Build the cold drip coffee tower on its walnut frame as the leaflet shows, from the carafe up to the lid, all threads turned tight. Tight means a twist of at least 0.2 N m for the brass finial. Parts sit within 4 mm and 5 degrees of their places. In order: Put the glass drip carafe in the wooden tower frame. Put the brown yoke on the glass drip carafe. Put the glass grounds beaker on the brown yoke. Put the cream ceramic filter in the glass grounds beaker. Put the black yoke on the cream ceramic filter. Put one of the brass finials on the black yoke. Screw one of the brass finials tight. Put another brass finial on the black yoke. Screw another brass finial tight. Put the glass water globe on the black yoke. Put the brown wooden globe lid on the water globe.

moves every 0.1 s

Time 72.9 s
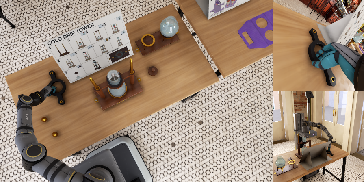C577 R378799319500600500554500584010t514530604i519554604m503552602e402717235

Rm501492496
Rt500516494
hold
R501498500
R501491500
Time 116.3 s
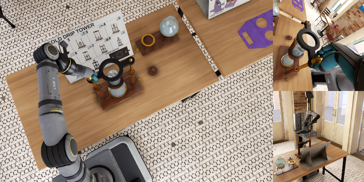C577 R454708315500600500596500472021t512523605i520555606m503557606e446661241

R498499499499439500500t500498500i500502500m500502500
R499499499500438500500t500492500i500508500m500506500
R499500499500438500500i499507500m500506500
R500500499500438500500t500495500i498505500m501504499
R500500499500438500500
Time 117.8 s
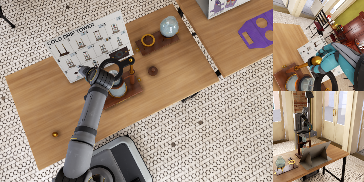C577 R455708313501600500422501563035t512515604i518563606m504564605e460651224

R501499502499437501500
R501500502499437501500
R501500501499449502500
R501501500499469502500
R500500499499487501500
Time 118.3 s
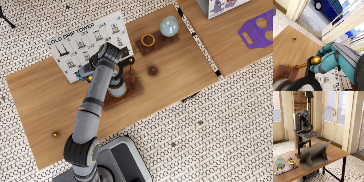C577 R455708314500600501400500491035t512515604i518563606m504564605e462661244

hold
hold
R500500501
hold
hold
Rt500505500i500494500m500495500
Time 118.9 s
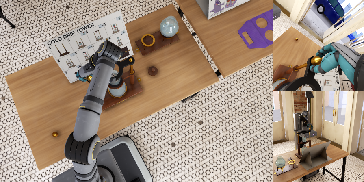C577 R455708314500600500401500484035t512515604i518563606m504564605e462662245

hold
Rt500505500i500494500
Rt500504500i500494500m500495500
Rt500504500i500494500m500495500
Rt500504500i500499499m500495500
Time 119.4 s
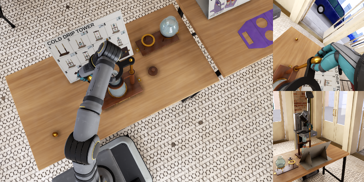C577 R455708314500600500401500484022t512521605i518556606m504556606e462662245

Rt500499500i500497499m499500500
R501500500500504500500t501510498i500491498m500497499
R500500500500521500500t502519494i499484495m500494497
R500499500500540500500t502523492i499483494m500492497
R499499500500555500500i499483494
R499499500500560500500t503524491i499481493m500491497
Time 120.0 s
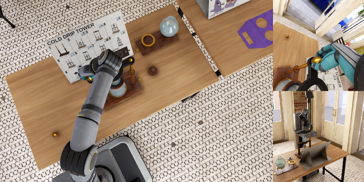C577 R455708314500600500402500522018t512524604i519554605m503555605e461656236

R499499500500561500500t503525491i498481493
R500499501501561500500t504525490
R500499501501560500500
R501500501501558499500
R501500501500556500500
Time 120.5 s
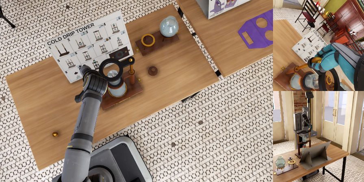C577 R454708314500600499458501591017t512525604i517554606m503555605e461649215

R501499501500554500500
R501499501500554500500m501490496
R501499501500555499500
R501499501500556499500
R501499501500559498500
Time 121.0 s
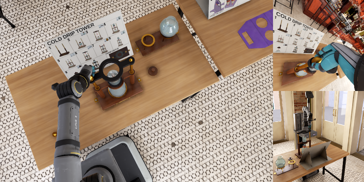C577 R454708314499600499537501593017t513525604i517554606m503555605e459648213

R501499501500561498500
R501499501500562498500
R501499501500562499500
R501499500500562499500
R501499500500562500500
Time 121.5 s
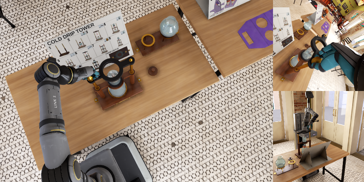C577 R454708315499600500596501527017t513525604i517554606m503555605e450654229

R501499500499562500500t502524491
R501500500499554500500
R500500499499535499500
hold
R499499499
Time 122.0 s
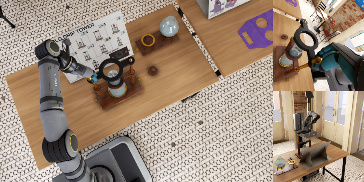C577 R455708315500600500592500460017t512525604i517553606m503555605e445665246

hold
hold
Rt501515495i500488496m501494497
R499499499500496501500t500503500i500498500m500499500
R499499499500479501500t500499500i500501500m500501500
R499499499500459501500t500499500i499501500m500501500
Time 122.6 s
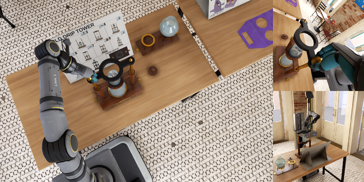C577 R455708315500600500594500465020t513523605i518555606m503556606e445664245

R498499499500444500500t500498500i499501500m500502500
R498500499500438500500t499498500i500502500m500503500
R499500499500436500500t499493500i500508499m500508500
R499500499500436500500i501508499
R499499499501437500500t500495500m500503500
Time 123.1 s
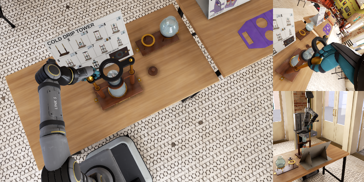C577 R454709315499600499587501549033t512517605i517562606m503563606e453651224

R500499499501438500500i500501500
R500500498501439500500i500499500
R501500499500440500500
R501500499501442500500m501500500
R502499500501444500500
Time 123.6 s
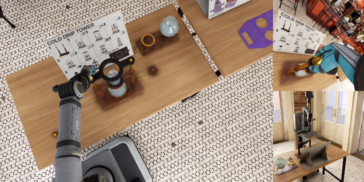C577 R454709314500600498523502597035t512515605i518564605m503563606e460648211

R502499500501444501500
R502499501501443501500
R501499502501441501500
R501499502501439501500
R501499502501438501500
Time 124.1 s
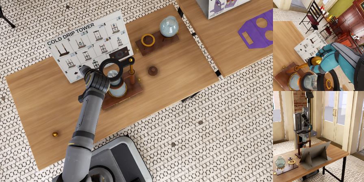C577 R454708313501600499435501576035t512515605i518564605m504563606e460650220

R501500501500438501500
R501500501500438501500
R502501501500437501500
R502501501500448501500
R502501501499468501500
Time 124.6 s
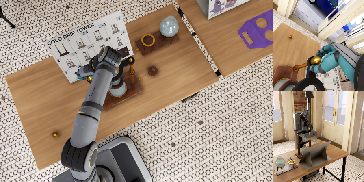C577 R455708314500600501400500496035t512515605i518564605m504563606e462660242

hold
R500500499
hold
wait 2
Rt500505500i500495500m500494500
hold
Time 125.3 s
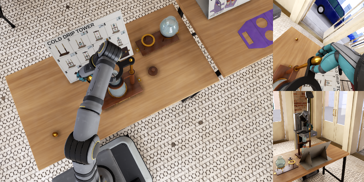C577 R455708314500600500401500484034t512516605i518563605m504562606e462662245

Rt500505500i500494500
Rt500505500i500494500m500494500
Rt500504500i500494500m500499500
R500500501500501500500t500504500i500499500
Rt500500499i500498499m500498499
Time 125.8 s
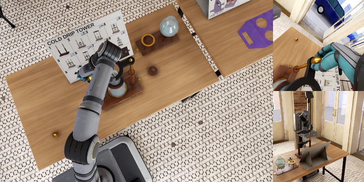C577 R455708314500600500401500484022t513522605i518557606m504558606e462662245

R501500501500504500500t501509498i500491498m500494498
R500500500500520500500t502519494i499484495m500490497
R500499500500540500500t503526490i499480493m500489496
R500499499500555500500
R500499499500560500500t503523492i499483494m500492497
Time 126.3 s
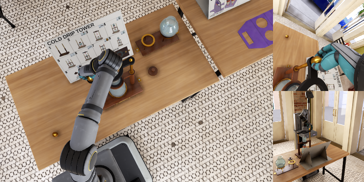C577 R455709314500600500402500522018t512524604i518555605m503554605e461656236

R499499500500561500500t503524491i499482493
R499499500500561500500t504525490i499481493m501491497
R499499500501560500500
R499500500500558499500
R499500500500556499500
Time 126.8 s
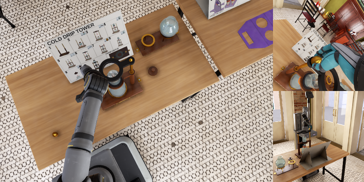C577 R454709314500600499457501590017t510525604i520555605m504555606e461649215

R499499501500554500500
R499499501501554500500t508524490i496481493m500490496
R499499501501555499500
R499499502501557499500
R499499502501559499500
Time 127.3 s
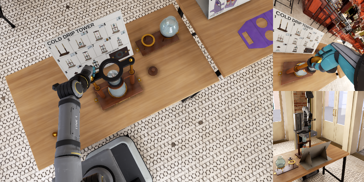C577 R454709314499600499537501593018t513525604i517556606m503554605e459648213

R499499503501561499500
R499499503500562499500
R499499503500562499500
R500499502500562499500
R500499502500562499500
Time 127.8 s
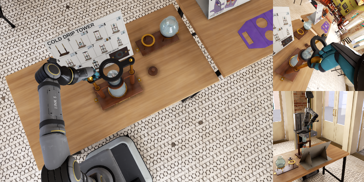C577 R454709314499600500593501536018t513524604i517555606m503554605e450654229

R500499502500562499500
R500499502499554500500
R500499502499535500500
hold
R500499502500505500500
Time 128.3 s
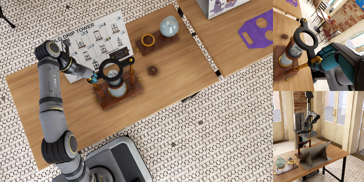C577 R454709315500600500592500461018t513524604i517555606m503554605e444665246

hold
hold
hold
Rt502516495i500488496m501495498
R500499502500496500500t500503500i500498500m500499500
R500499502500479500500t500499500i500501500m500501500
